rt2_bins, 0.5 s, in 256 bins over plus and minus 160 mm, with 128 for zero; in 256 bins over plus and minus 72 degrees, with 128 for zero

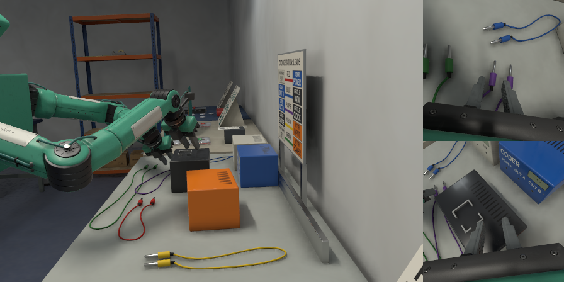R 714 53 954, 33 55 -77, 86 -52 -1, 29. L 609 309 844, 35 56 -75, 93 -32 19, 29. Base. Camera 774 -1261 1210, 1 98 -18, 100 -1 -4

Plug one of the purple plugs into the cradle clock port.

0 128 128 128 128 128 128 187 131 133 121 128 128 130 187 128 128 128
